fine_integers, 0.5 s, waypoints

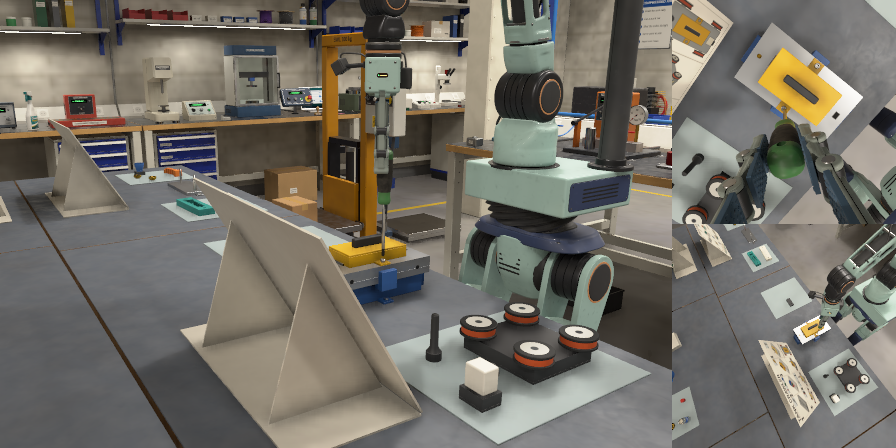R 415 -2 271, 0 -1 -100, -61 -79 1, 31. Base. Camera 1078 878 442, -52 -81 -26, -84 54 0
41485,-227,27130,29660,-10192,1,3083,0,0,0

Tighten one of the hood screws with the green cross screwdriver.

41597,386,27211,30551,7152,-30,0,17,-26,-1
